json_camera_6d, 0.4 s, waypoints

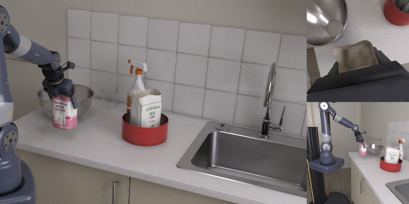R -354 5 1693, 11 70 70, 93 17 -33, 86. Camera 762, 6 -94 -34
{"arm": {"position": [-0.354, 0.005, 1.693], "rotation": [0.351, -0.688, 0.636, 0.930, 0.174, -0.325], "gripper": 0.086}}

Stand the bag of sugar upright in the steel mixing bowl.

{"arm": {"position": [-0.354, -0.095, 1.687], "rotation": [0.350, -0.697, 0.626, 0.929, 0.174, -0.325], "gripper": 0.080}}
